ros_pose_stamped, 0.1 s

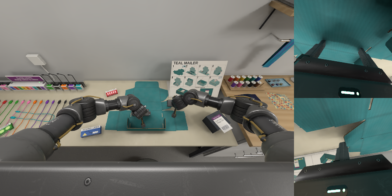R 576 -197 55, 50 -2 -87, 1 100 -1, 0. L 508 43 18, 39 0 -92, -1 100 0, 105. Base. Head 0 55. Camera 117 -1 786, 58 0 -82, 0 -100 0
right_pose: {position: {x: 0.5764, y: -0.1967, z: 0.0547}, orientation: {x: 0.003, y: 0.966, z: -0.008, w: 0.258}}
right_gripper: {position: 0.0000}
left_pose: {position: {x: 0.5082, y: 0.0427, z: 0.0175}, orientation: {x: -0.002, y: 0.980, z: 0.001, w: 0.197}}
left_gripper: {position: 0.1050}
base: {forward: 0.0000, left: 0.0000, turn_left: 0.000}
head: {pan: 0.001, tilt: 0.961}

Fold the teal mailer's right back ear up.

right_pose: {position: {x: 0.5795, y: -0.1711, z: 0.0718}, orientation: {x: 0.001, y: 0.966, z: 0.000, w: 0.258}}
left_pose: {position: {x: 0.5083, y: 0.0428, z: 0.0054}, orientation: {x: -0.002, y: 0.982, z: 0.000, w: 0.191}}
left_gripper: {position: 0.1051}
base: {forward: 0.0000, left: 0.0000, turn_left: 0.001}
